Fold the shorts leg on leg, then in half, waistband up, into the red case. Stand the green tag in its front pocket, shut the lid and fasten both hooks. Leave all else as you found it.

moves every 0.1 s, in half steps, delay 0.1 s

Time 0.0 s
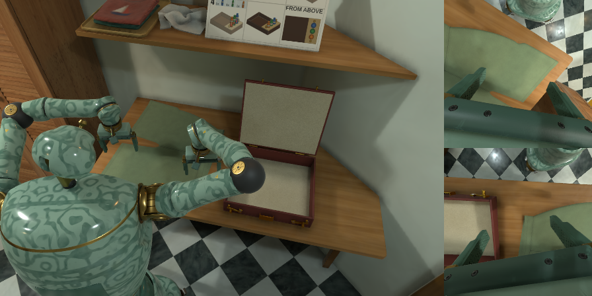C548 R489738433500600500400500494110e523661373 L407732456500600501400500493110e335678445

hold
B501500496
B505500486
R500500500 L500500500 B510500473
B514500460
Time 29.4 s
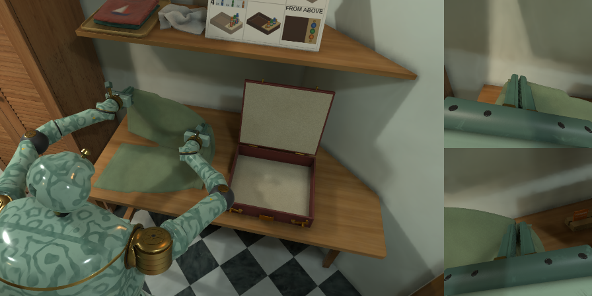C548 R488754514527518595596500473009e507730400 L400726548527518595596500472002e335711444

hold
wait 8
R499498497 L499498497
R499498490 L498500487
R496496482 L493500475
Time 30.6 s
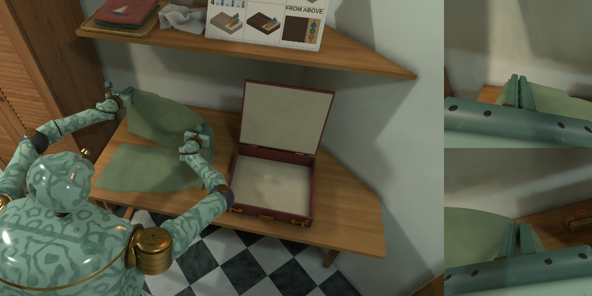C548 R488754514527518595596500473009e507730399 L400726548527518595596500472002e335711444

R494494478503500499500 L491496467503500499500
R495494476 L489492462
R494494474 L490490457
R493494471 L491490456
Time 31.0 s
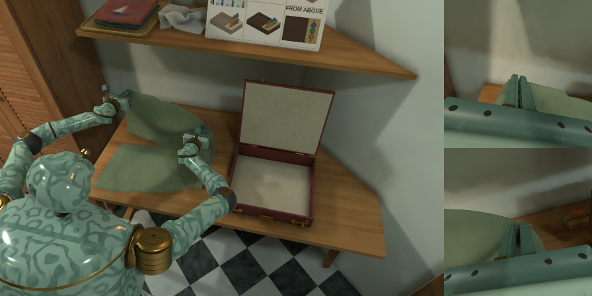C548 R486754510527517595596500473009e509731397 L398726542527516595596500473002e328712443

R494494469503500499500 L488490452503500499500
R492496470 L487492449
R493496468503500499500 L486494448
R492498466 L487496446503500499500
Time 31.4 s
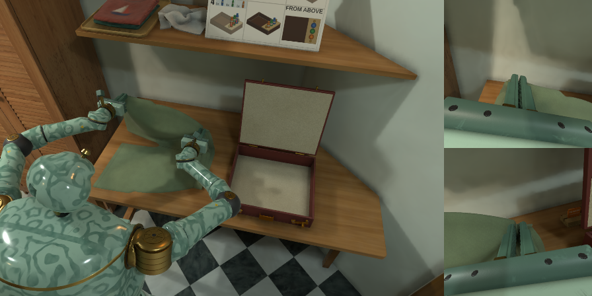C548 R485753504527516595596500473009e512732394 L396724532527515595596500472002e319712441

R493498464503502499500 L487498442
R491498463 L486500439
R491502463503500499500 L484504438503500499500
R491502463 L484506438
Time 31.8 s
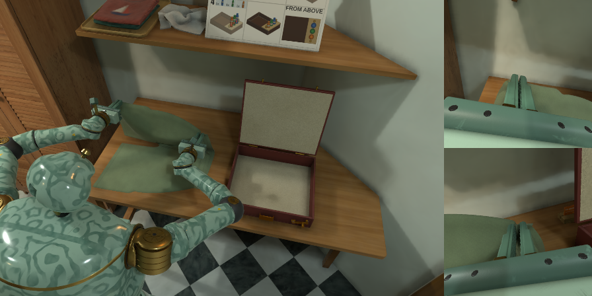C548 R483753495527514595596500473009e516735388 L392724518527514595596500472002e309715437

R489504462503500499500 L484508438503500499500e469508482
R492506461 L483512436503500499500e470508483
R490510460503500499500 L483516436
R491510463504500500500e507510483 L483520436503500499500
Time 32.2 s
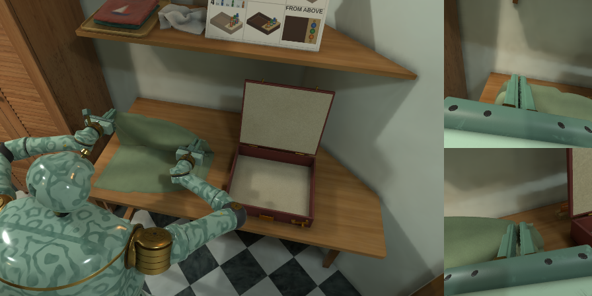C548 R481754488527513595596500473009e518737385 L389726506528512595596500472002e304716434

R491510463e504508484 L484522438
R489512462503502499500e504512484 L484526438503500499500
R491514463504502497500 L484530438
R492516466 L485532441502500501500
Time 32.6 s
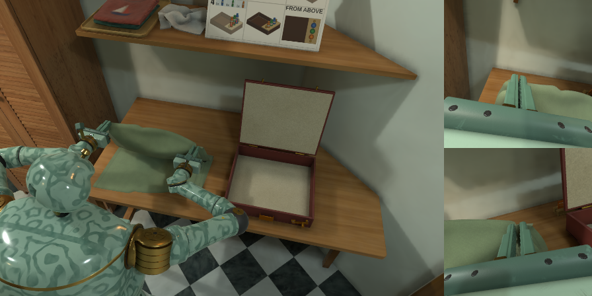C548 R479757480527511596596501473009e519739381 L385731492528510596596500472002e298721429

R492518466497500501500 L484536443499500502500
R491518467492500502500 L485536446496500503500
R491520467489500503500 L486540448495500502500
R492522470489500503500 L487542449493500501500
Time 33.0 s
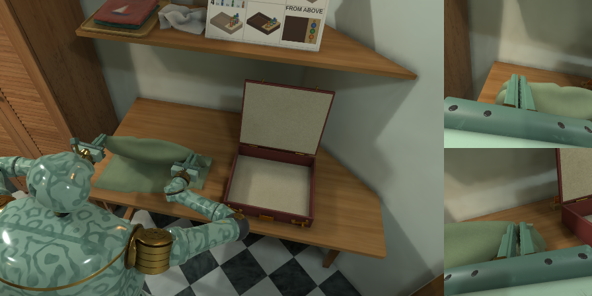C548 R477761471527513595596500472009e520742377 L381740479528511595596501472002e293727424

R493524471488500505500 L487544454495498502500
R494522474488500505500 L488544456494498503500
R495524476489500503500 L489546459494500503500
R494524478489500503500 L488548464495500502500e493514487
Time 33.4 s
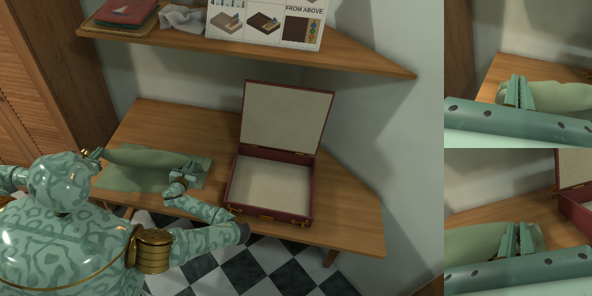C548 R475766466527521594596501473009e521743375 L379748470527516595596500473002e292731421

R493524480489500503500 L491548467495500502500
R494526483489500503500 L492546470495500502500
R495526484490500501500 L491548472494500503500
R494524485490500501500 L490548476492500502500
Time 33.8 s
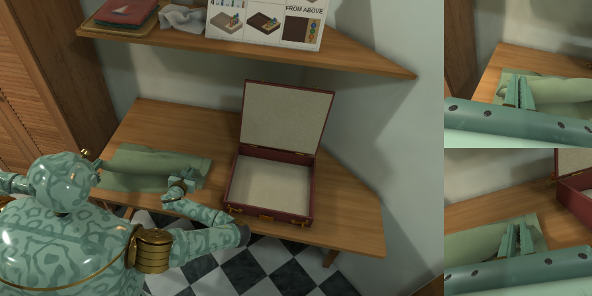C548 R474772462526530592596501473009e521744373 L377759463527520594596500472002e291735418

R496524486489500503500 L493546480
R497524489489500503500 L494546483495500502500
R498522492492500502500 L494544485495500502500
R497522494492500502500 L495542488495500502500
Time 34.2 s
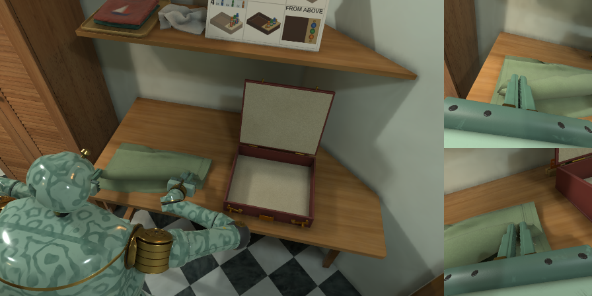C548 R473778459525538589596500473009e520746372 L375770458527525593596500472002e291739415

R497520494492500502500 L494540490495500502500
R498518495492502502500 L495538493
R499518497492502502500 L496536495496500503500e506506501
R498516499495500502500 L497532496496500503500e505504503
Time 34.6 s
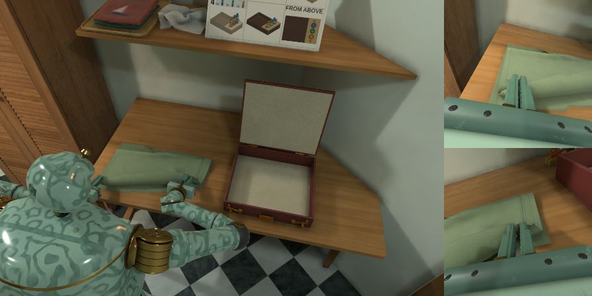C548 R472782458525544587596500472009e520747372 L374779456526528592596500472002e291742414

R499516497495500502500 L497528496497500501500e504506500
R499514497495500502500 L497526496497500501500
L498516499497500501500
hold
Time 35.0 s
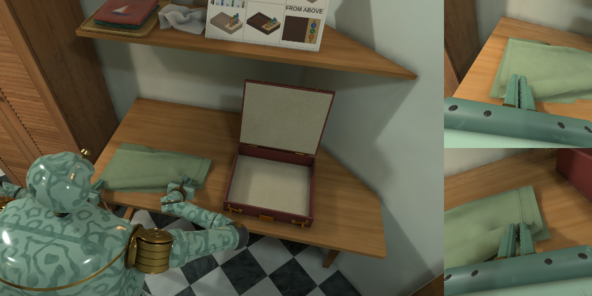C548 R472785457524547585596500472009e519747373 L374785456526530592596500472002e292743414

hold
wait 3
L497500498
hold
hold
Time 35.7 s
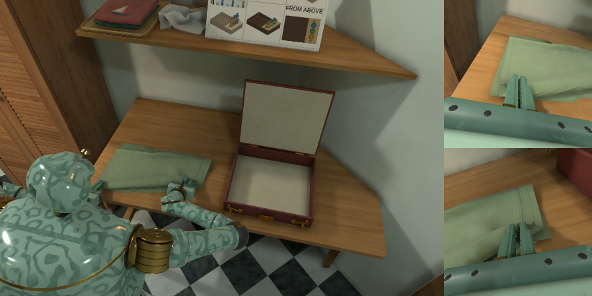C548 R472786457524547585596500472009e519747373 L374786456526531591596500472002e292743414

hold
R502484505505500498500 L503468506503500499500
R505468512511500497500e503488506 L506440515508500498500
R505462516514500496500 L505430519510500499500
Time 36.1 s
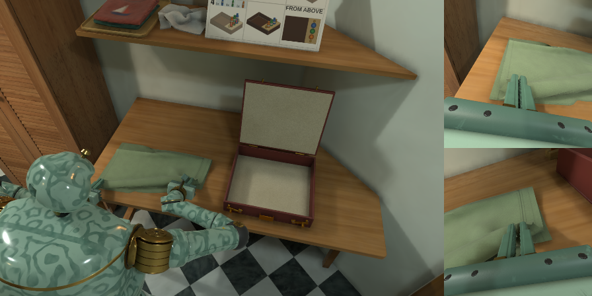C548 R472783458524545586596500473009e519747373 L374781457527530592596500472002e291742414

R505464516514500496500 L505432524510500499500
R505466519514500496500 L508434527508500498500
R507466520514500496500 L509436528509500496500
R506468522514500496500 L510438531511500497500e504478518
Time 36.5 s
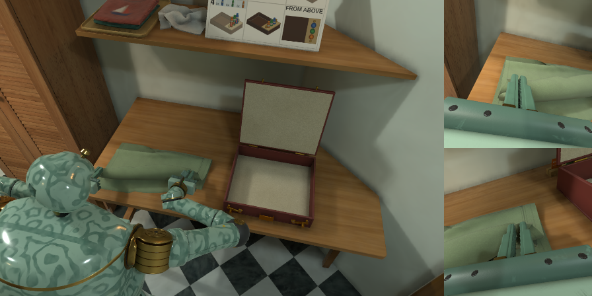C548 R474776463525535590596500473009e520745374 L375767462527523594596500472002e290737416

R506470522514500496500 L509442533510500499500e505476519
R508470523514502496500 L510444535510500499500e506478517
R508470523515502497500 L512448536509500496500
R507472525515500497500 L511452538509500496500
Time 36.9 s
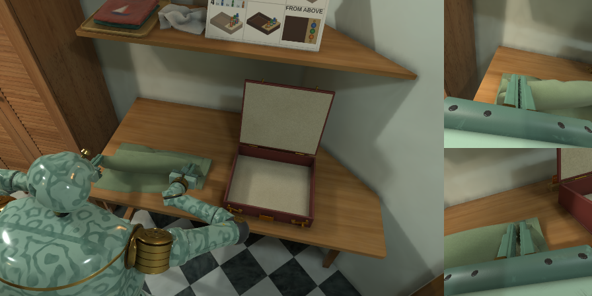C548 R475769468527525593596500472009e520744376 L378755470527516595596501472002e291733419

R509476526514500496500 L511456538508500498500
R508478527511500497500 L511458541508500498500
R507480529508500498500 L512460544507500499500
R508480530508500498500 L513464546505500498500
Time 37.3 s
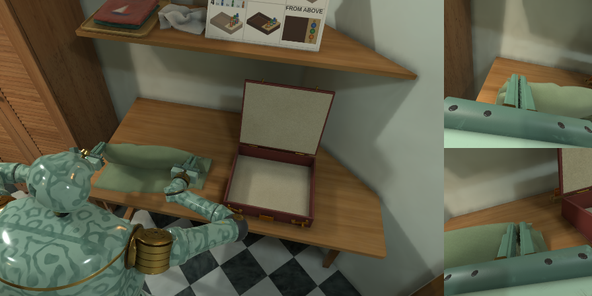C548 R477764474527516595596500472009e519743378 L380745479527509596596500473002e293729423

R510480531508500498500 L515464550505500498500
R511480534508500498500 L517464555505500498500e515476522
R510482535508500498500 L517464560505502498500
R509482537508500498500 L517468563505502498500
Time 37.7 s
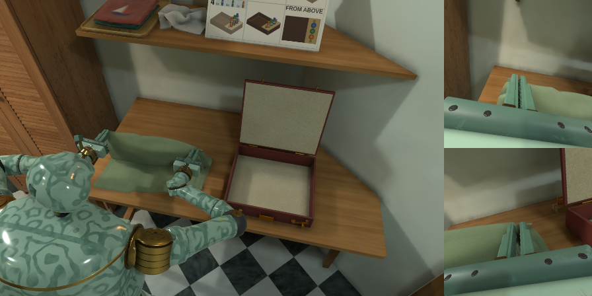C548 R479761481527510596596500472009e518742381 L384737491527505596596500473002e297725427

R510482540508500498500 L518470565505500498500
R511484541508500498500e492486523 L519472568505500498500
R513486542505500498500 L520472571504500500500
R512486544505500498500 L521476574504500500500
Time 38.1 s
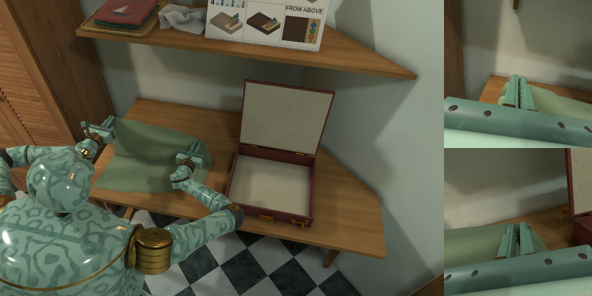C548 R481757490528504596596500472009e515740386 L388731506527501596596500473002e303722432

R511486545508500498500 L521478576505500498500e542482524
R512488548508500498500 L521480581505500498500e548482525
R511490545507500499500 L521484576505500498500
R508496527 L513492546
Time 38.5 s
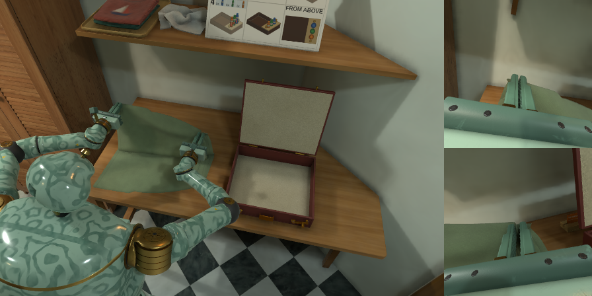C548 R484755502528498596596500472009e510738392 L394726525527497596596500473002e315718438

R503496506501500498500 L504496514
hold
hold
hold
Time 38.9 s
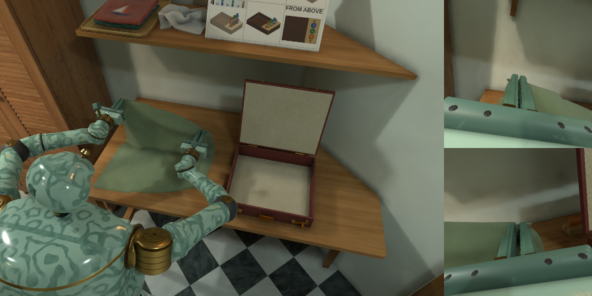C548 R485754503528497596596500472009e510737393 L394726527527496596596500473002e316718439

hold
hold
hold
hold
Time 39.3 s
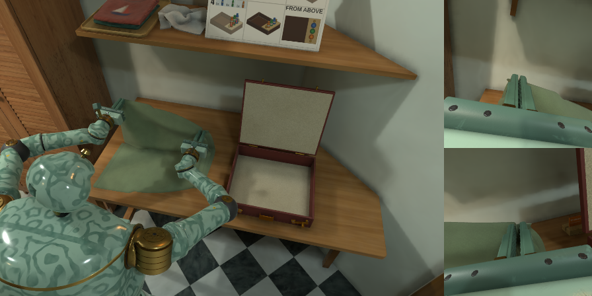C548 R485754503528497596596500472009e510737393 L394726527527497596596500473002e316718439

hold
hold
hold
hold
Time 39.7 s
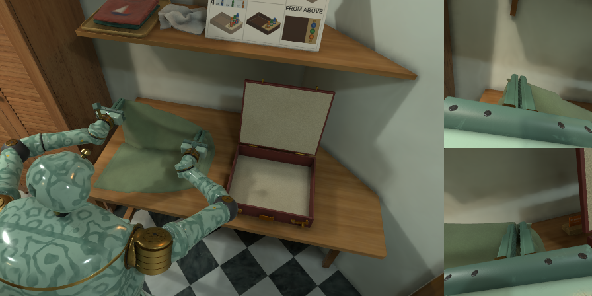C548 R485754503528497596596500472009e510737393 L394726527527497596596500473002e316718439

hold
hold
hold
hold
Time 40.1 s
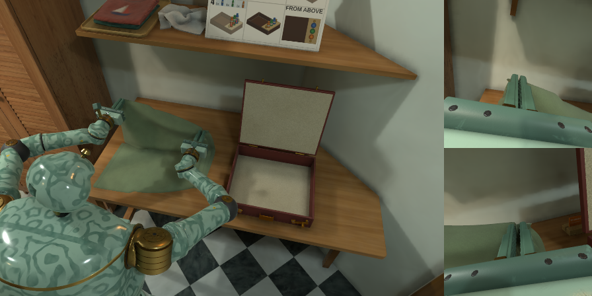C548 R485754503528497596596500472009e510737393 L394726527527497596596500473002e316718439

hold
hold
hold
hold
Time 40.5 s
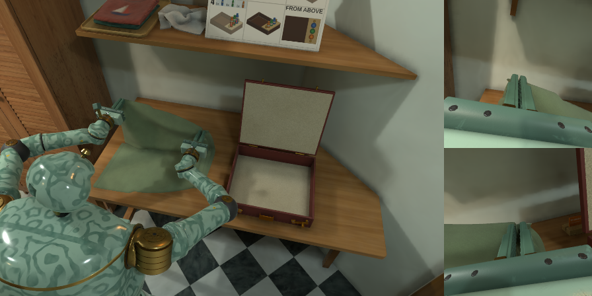C548 R485754503528497596596500472009e510737393 L394726527527497596596500473002e316718439

hold
R501494507 L502488508
R504490514502500501500 L504478518
R504488514 L505476519
R502492508 L502482513
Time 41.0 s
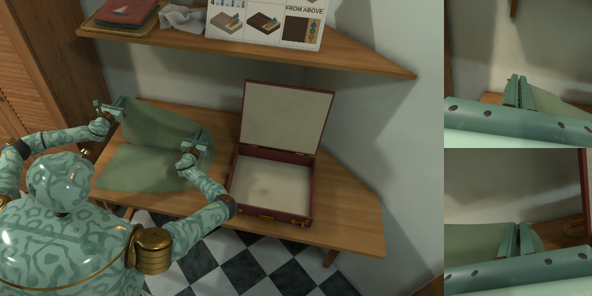C548 R485753506528496596596500472009e509737394 L395723530527497596596500473002e318716440

R501494503 L501486507
hold
R499498497 L498498495
R499502490 L495504488
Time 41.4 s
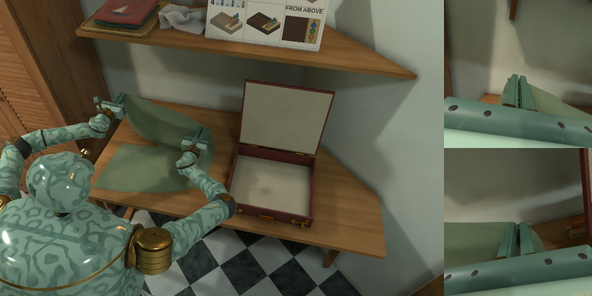C548 R485753506528497596596500472009e509736395 L395721531527497596596500473002e318715440

R495506481 L494512478
R493510475 L492518470
R492512473 L490520465
R492512470 L488524461
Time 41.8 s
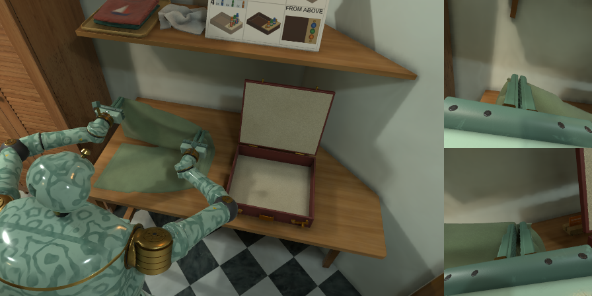C548 R484754502528497596596500472009e510738393 L394724526527497596596500473002e316717439

R493514468 L489526459
R494514469500500500500 L489526459
R493514471 L489526462
R492512473497500501500 L489526462e479510488
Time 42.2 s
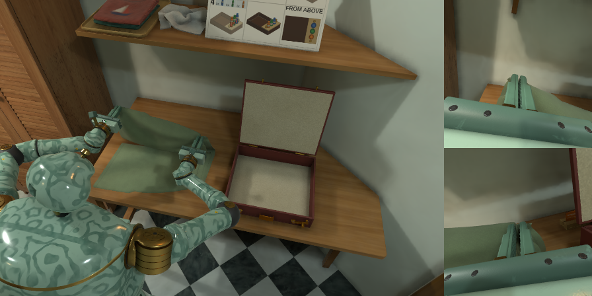C548 R483758496527497596596500473009e512740389 L391730518527497596596500473002e311721436

R492512473 L489528459
R492512473497500501500 L487528458
R492514470497500501500 L486532455
R492514470497500501500e509504489 L486532455
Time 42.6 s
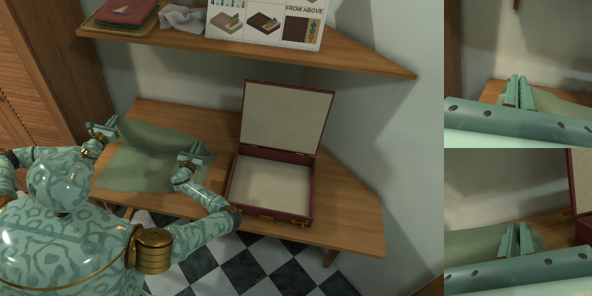C548 R481761489527500596596500473009e514743385 L388738508527497596596500473002e305726432

R493514471497500501500 L487534454
R492512473497500501500 L486534455
R492514473 L486534455
R491514474497500501500 L486536455
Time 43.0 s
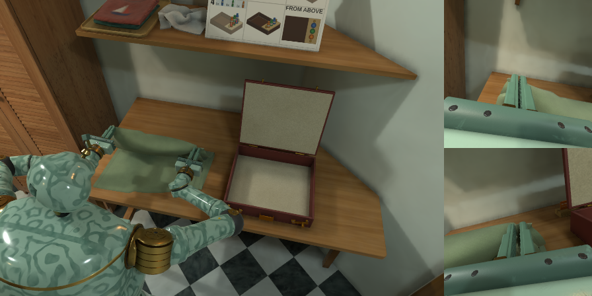C548 R479764484527502596596500473009e515744383 L385745499527497596596500473002e302730429

R493514475 L487536458
R495516476497502501500 L489534459500500500500e488514484
R495516476496502503500 L490536460497500501500e490512485
R494516478495500502500 L489538462495500502500e490512485
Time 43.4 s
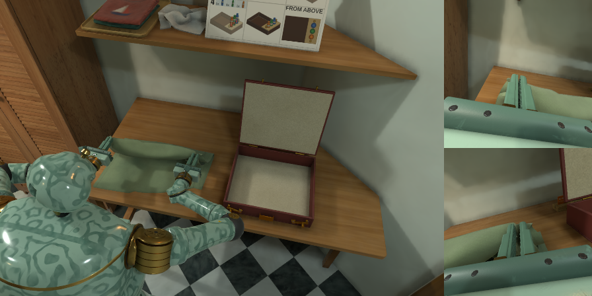C548 R478768478528504596596500472009e516746380 L383753490528497596596500472002e299734425

R494518478493500501500 L488538464495500502500
R493516480495500502500 L489538466495500502500
R495516481495500502500 L489540466495500502500
R496518479495500502500 L492540466495500502500
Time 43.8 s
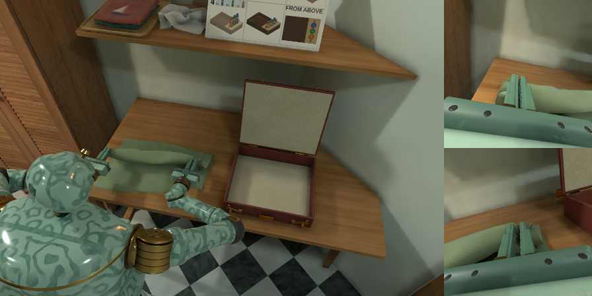C548 R476771474527508596596500473009e516747378 L380761483527501596596500473002e297737422

R496518479494500503500 L492540466495500502500
R496518482495500502500 L491540467495500502500
R495518484495500502500 L490542469495500502500
R495518484495500502500 L490542469494500503500
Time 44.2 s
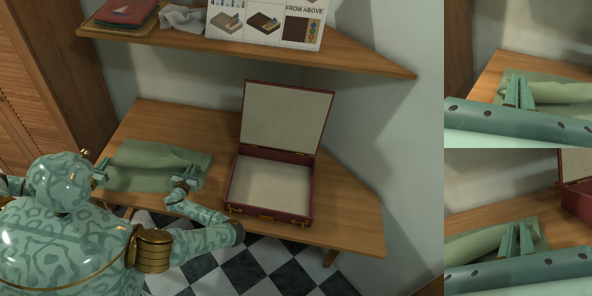C548 R475776470527513595596500473009e516748376 L378771475528506596596500472002e295741418

R495518484495500502500 L490542469494500503500
R496518486495500502500 L492538473495500502500e499512493
R498512492 L495524484e503506499
L499510493
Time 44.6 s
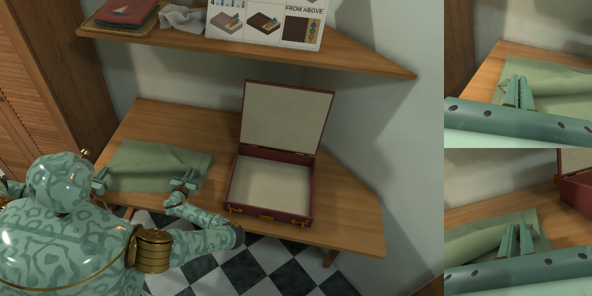C548 R475780467527517595596500473009e516750374 L376780469528510596596500472002e295744416

R499498497
hold
hold
hold
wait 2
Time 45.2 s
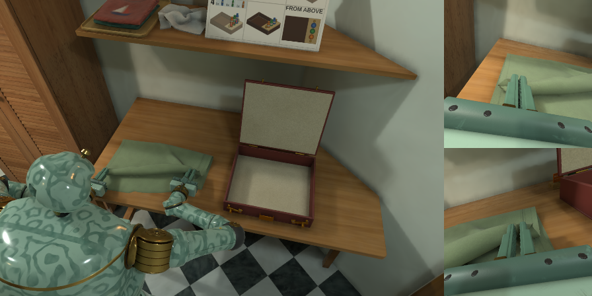C548 R474780467527517595596500473009e516750374 L377780469527510596596500472002e295744416

L498500495
R501500498 L497500489
R502500497 L496500486
L496502486
R500500496 L496502486
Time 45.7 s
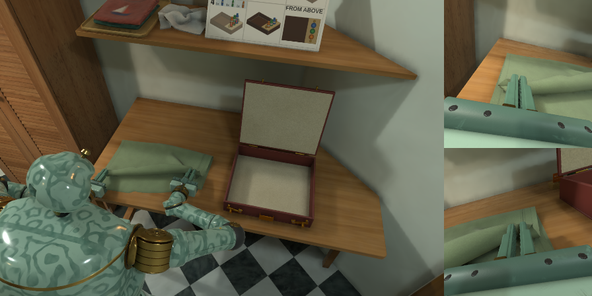C548 R475780466527517595596500473009e516750374 L376780467528511596596500472002e295745415

L496502486
R502500497 L494502485
L496502486
L498500492
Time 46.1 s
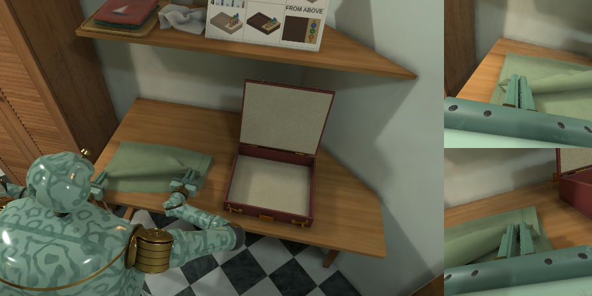C548 R475780466527517595596500473009e517750373 L375781465527511596596500472002e294745413

hold
hold
hold
R499498497500500500511 L498498499500500500515
L499498497
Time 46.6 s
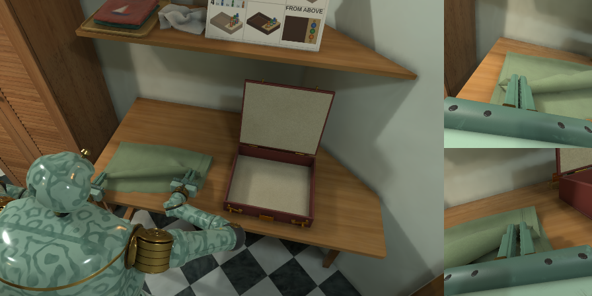C548 R475780466527517595596500473009e517750373 L375781464528510596596500472002e294746413

R499500497500500500520 L500500496500500500517
R498500495 L500500496
R498500492 L499498493
R498498487 L496498486
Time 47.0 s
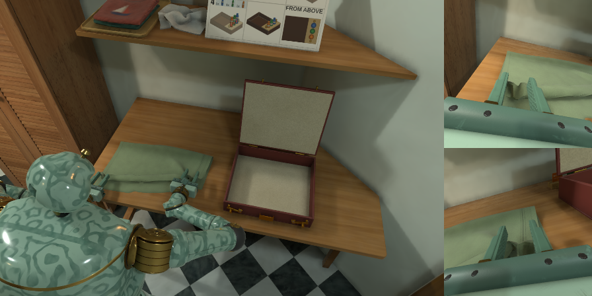C548 R475780465527518595596500473040e517750373 L375781463528511596596500472035e293746413

R496496482 L495498481500500500503
R495496472 L492496473
R492496466500500500504e507500488 L489494466
R491494463 L487492463
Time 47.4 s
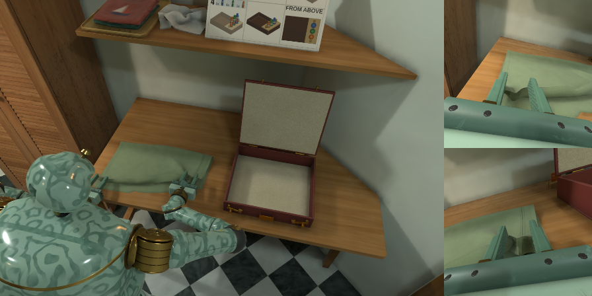C548 R474780461527518595596500473040e518751371 L374781459528511596596500472038e292746411

R491492463500500500503 L489492462
R492492466 L492490466
R492490470 L492490473500500500505
R491490474495502502500 L495488481495500502500
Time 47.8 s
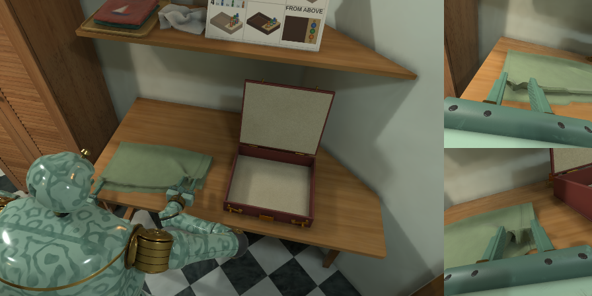C548 R472779453526518595596500473045e519751367 L371779451528511595596500472038e289747407

R492486477486500504503 L496484482488500505500
R494478478484500505500 L498478483485500506500
R495470481484500505500 L497472485484500505505e490480506
R494466483484500505500 L499470490486500504500e493480508
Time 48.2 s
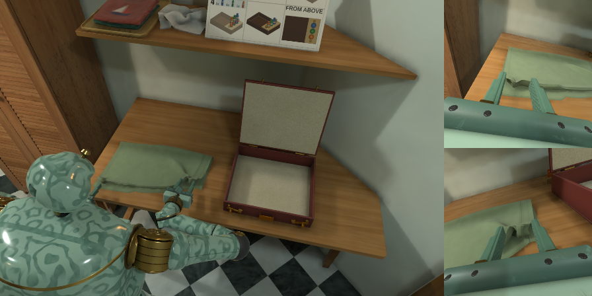C548 R470775448526526593596500473048e520751365 L370776447527519594596501472043e287745406

R494464485484500505500 L499480497492500502500
R496476491
R497490496497500501500 L500498500
R500498500
